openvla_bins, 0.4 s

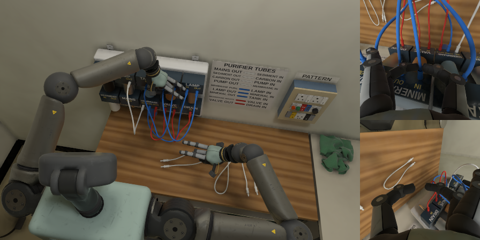R 75 166 1193, -68 18 71, -69 -50 -53, 18, tips 0 -19 129, 23 102 129, 0 17 130, -23 103 129. L -73 -119 1227, 23 51 83, -95 -5 30, 5, tips 0 13 129, 23 -91 139, 0 -10 130, -23 -93 136. Base. Camera 1329, 2 -56 -83

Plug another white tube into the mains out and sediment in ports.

128 128 128 128 128 128 36 128 128 128 128 128 128 128 128 128 128 128 128 128 128 128 128 128 128 29 128 129 128 128 128 129 128 128 129 128 124 126 128 128 128
